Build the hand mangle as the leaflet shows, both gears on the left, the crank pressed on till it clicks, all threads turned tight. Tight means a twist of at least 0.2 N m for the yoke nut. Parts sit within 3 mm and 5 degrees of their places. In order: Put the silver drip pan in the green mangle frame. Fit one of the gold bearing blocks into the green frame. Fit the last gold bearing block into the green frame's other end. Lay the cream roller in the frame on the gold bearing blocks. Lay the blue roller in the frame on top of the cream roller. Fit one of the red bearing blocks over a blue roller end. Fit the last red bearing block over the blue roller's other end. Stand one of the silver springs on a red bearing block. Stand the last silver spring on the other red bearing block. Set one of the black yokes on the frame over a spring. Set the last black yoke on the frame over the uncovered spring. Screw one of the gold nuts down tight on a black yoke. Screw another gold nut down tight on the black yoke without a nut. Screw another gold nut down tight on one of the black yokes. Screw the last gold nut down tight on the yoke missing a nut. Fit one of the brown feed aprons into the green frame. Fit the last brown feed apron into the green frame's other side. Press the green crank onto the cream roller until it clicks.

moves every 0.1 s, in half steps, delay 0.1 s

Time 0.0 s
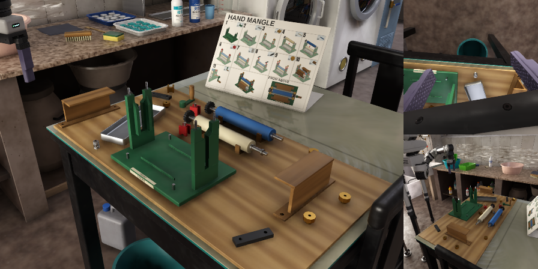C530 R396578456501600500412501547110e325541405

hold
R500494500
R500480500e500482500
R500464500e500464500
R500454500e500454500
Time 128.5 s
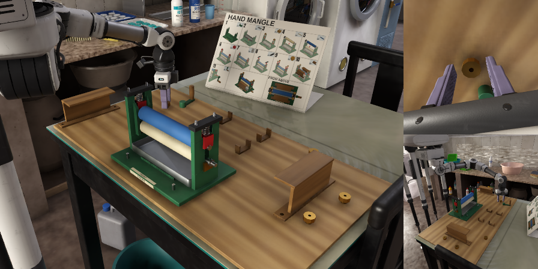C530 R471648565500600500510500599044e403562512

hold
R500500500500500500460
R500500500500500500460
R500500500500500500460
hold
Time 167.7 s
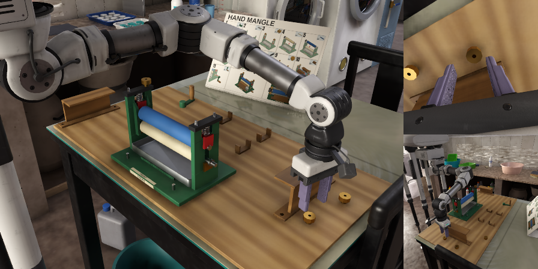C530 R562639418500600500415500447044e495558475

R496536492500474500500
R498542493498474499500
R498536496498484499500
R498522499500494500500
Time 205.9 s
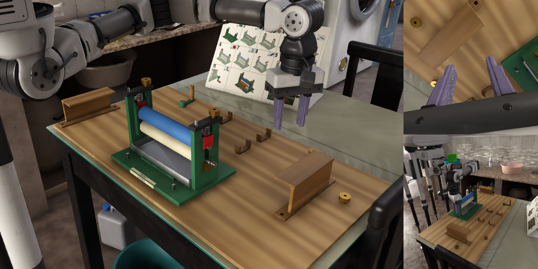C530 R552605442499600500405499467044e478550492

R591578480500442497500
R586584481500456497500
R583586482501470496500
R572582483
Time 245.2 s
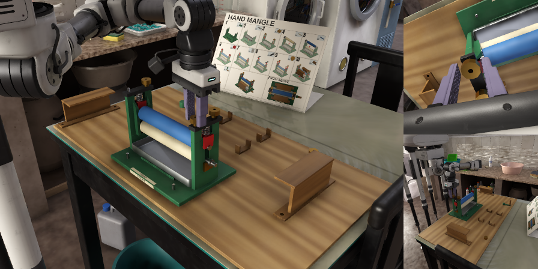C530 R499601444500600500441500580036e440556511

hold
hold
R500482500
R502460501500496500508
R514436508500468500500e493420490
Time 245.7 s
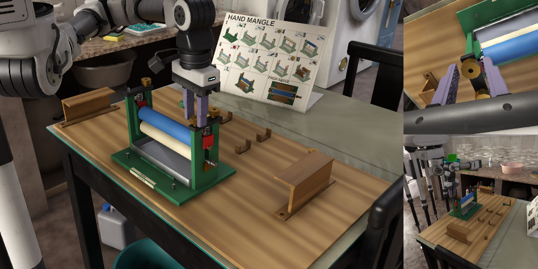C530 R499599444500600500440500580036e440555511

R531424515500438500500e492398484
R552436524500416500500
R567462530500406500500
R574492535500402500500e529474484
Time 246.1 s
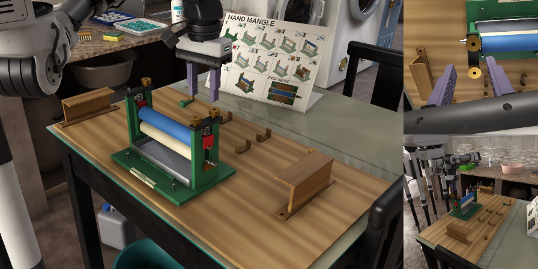C530 R505585447500600500414500552044e440539508

R571514532501402498500e531490488
R566528529501402498500
R561536528501402498500
R555540526501402498500
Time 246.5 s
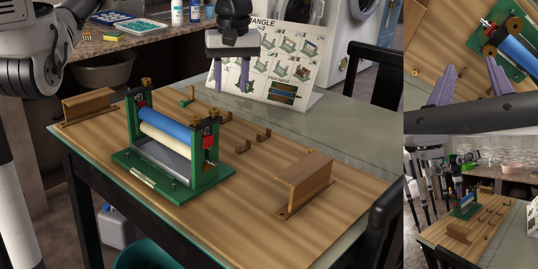C530 R519587453499600500402499482044e446534505

R551542525501402498500
R548544526501402498500
R548544523501402498500
R545542523501402498500
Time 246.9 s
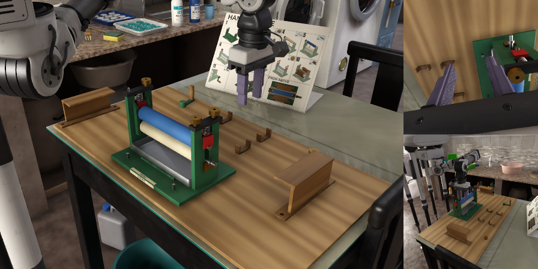C530 R531595459499600500438500422044e452533503

R545542523500402497500
R545542523500402497500
R545542523501402498500
R543542522501402498500
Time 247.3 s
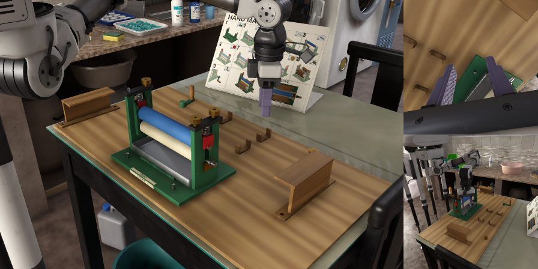C530 R540605463499600500505500400044e459534500

R545542523501402498500
R547544524500402497500
R547544524500402497500
R548544526500402500500
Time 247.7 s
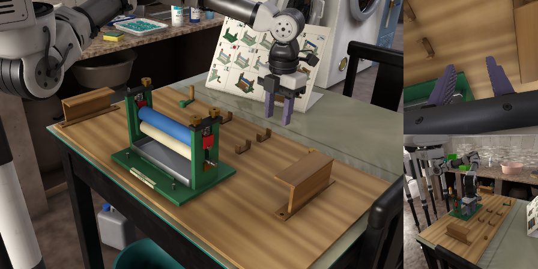C530 R550614468499600500570500429044e466536497

R550544527500402500500
R551544528501402498500
R553544529501402498500
R558546533501402498500
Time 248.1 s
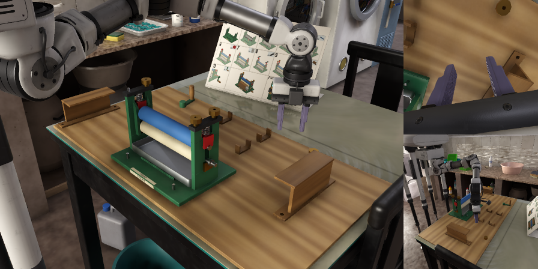C530 R560623474499600499600501493044e475541492

R564548535500402497500
R566546536500410497500
R561540535501420498500
R549530528501440498500
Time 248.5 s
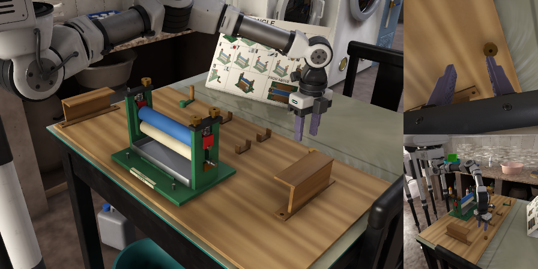C530 R573634481500600499581501559044e486551485

R535520521501462498500
R516510512501482498500
hold
R500500500
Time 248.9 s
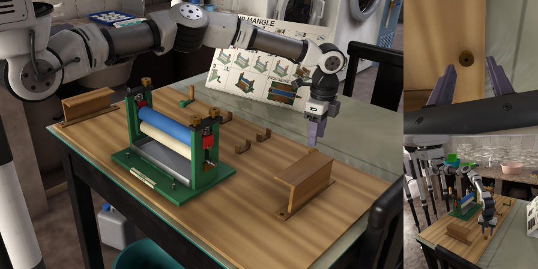C530 R581639485500600499558501581044e493558478

hold
R501500498500502500500
R500504497500514500500
R498508493500532500500
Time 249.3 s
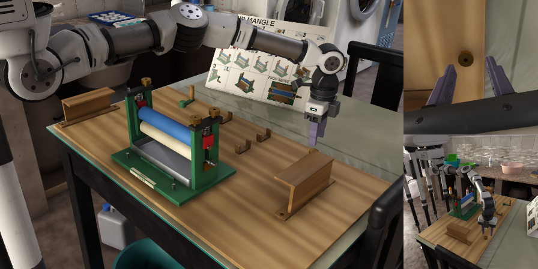C530 R581639485500600500559500581044e493558478

R494514491502556501500
R494518491502570501500
R496530495500562500500
R500538497500544500500
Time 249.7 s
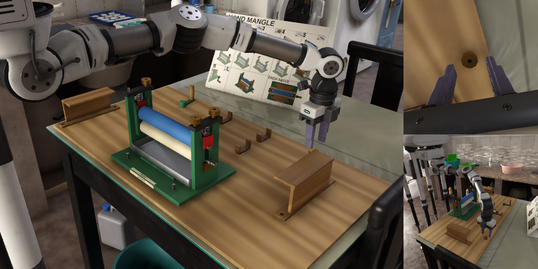C530 R580641484500600500583500555044e492559478

R500534500500524500500
R500524500500508500460
R500512500500500500460
R500506500500500500460
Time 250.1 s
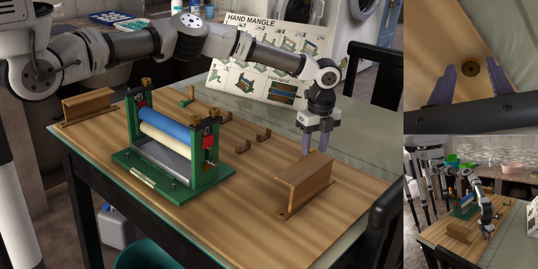C530 R580648484500600500593500536044e493563478

R500502500
R500500500500500500464
hold
hold
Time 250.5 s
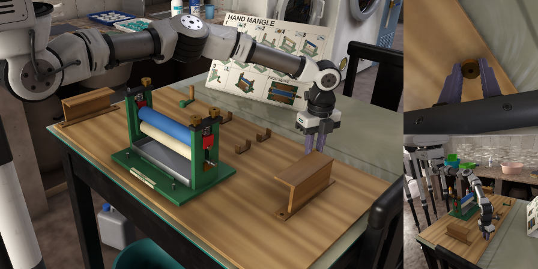C530 R580649483500600500593500536024e493564478

hold
R496480499500498500500
R484460501500496500500
R455440504500490500500
R425434504500486500500
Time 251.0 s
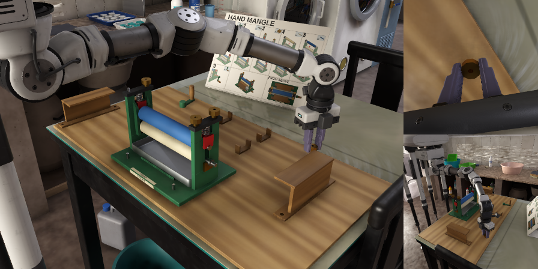C530 R577643483500600500592500538024e491561480

R401432506499480502500
R392434505496478502500
R386438506497476500500
R386442506499472502500
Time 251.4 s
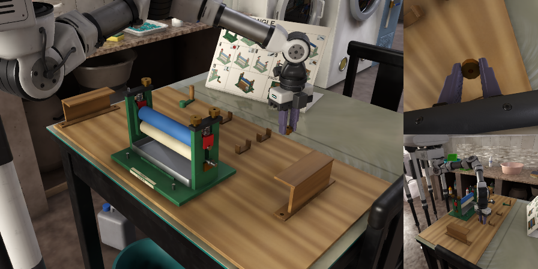C530 R557629485501600500586499551024e474543494

R385444505498470503500e393452541
R385446505498470503500e384484546
R384450506499470502500e380492541
R384450506499470502500e380488528
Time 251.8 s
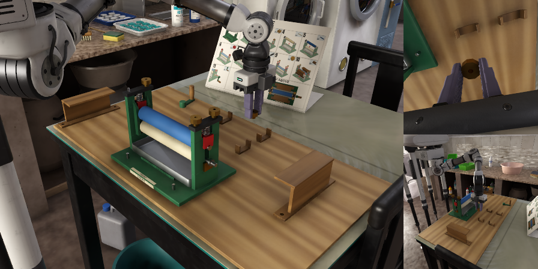C530 R533617486501600500573499568024e451532503

R385450505499470502500e378500524
R384452506499470502500e376498513
R382456508497470500500e375482497
R381458507499470502500e373496494
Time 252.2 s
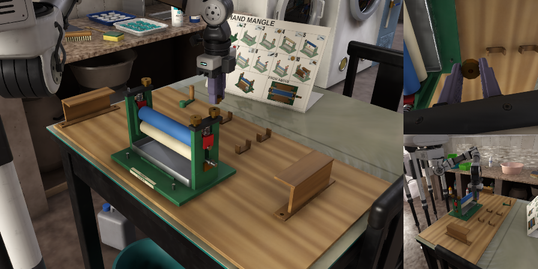C530 R509607488501600500557499582024e425531508

R381458507499470502500e372504485
R381460507499470502500e371494470
R380462508499472502500
R381462507499476502500
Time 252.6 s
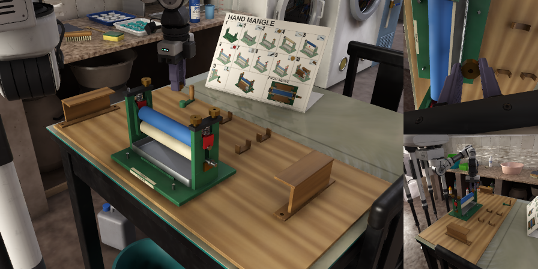C530 R484598489501600500538499593024e398529504

R380466508497478500500
R385472507497480500500e382506428
R411490506499484502500e411514442
R440508503499490502500
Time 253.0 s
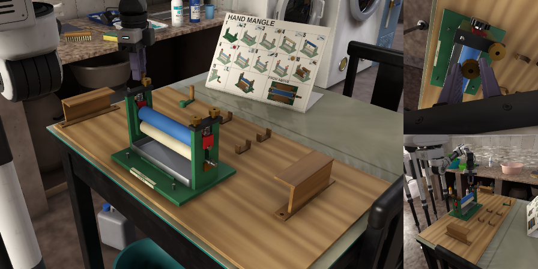C530 R459591491502600500523500597024e371527490

R470522503
R490526503
R500518500
hold
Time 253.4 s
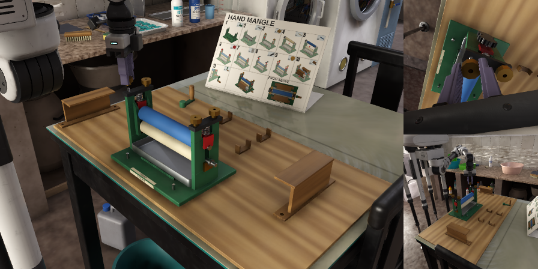C530 R454596491501600499520501598024e363530485

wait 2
R500500500
R500504500502502501500
R500508500
R500510500
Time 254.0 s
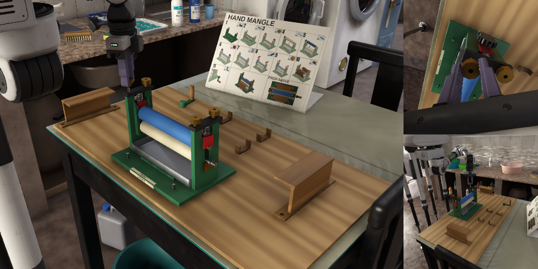C530 R454597491501600500521500598024e364530485

R499510502
R500508500
R500508500
R500508500
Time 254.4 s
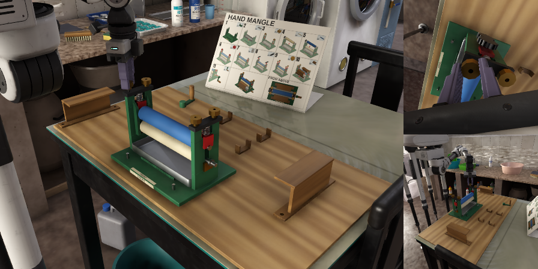C530 R454599491500600500521500598024e364531486

R500508500
hold
hold
R500504500498534499500
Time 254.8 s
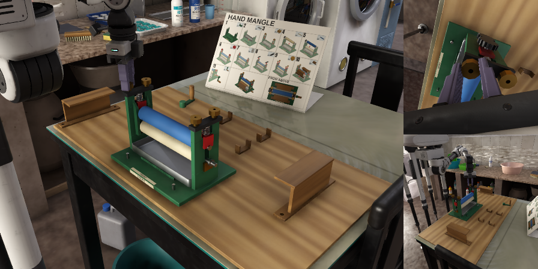C530 R454599491500600500521500598024e364531486

R500504500500570500500
R501504498500596500500e495544516
R501504498500612500500
R501504498500622500500
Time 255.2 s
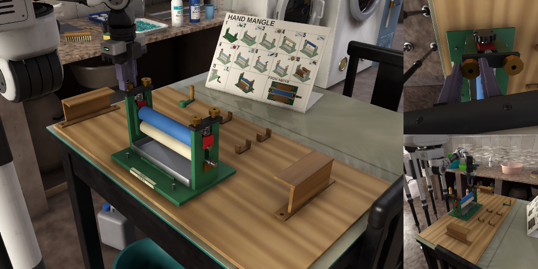C530 R454600491500600500567500574024e363536488

R501504498500624500500
R501502498500624500500e501552516
R501502498500624500500
R501502498500624500500
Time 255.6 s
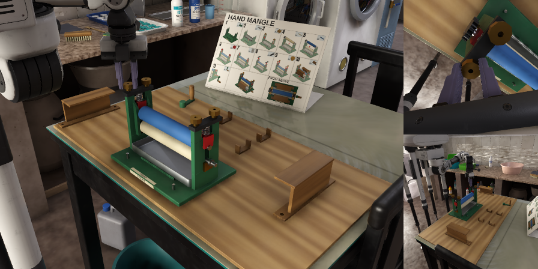C530 R454600491500600500600500494024e363546491

R501502498500624500500
R501502498502624501500
R500502500502624501500e505510504
R500502500500624500500e503502500
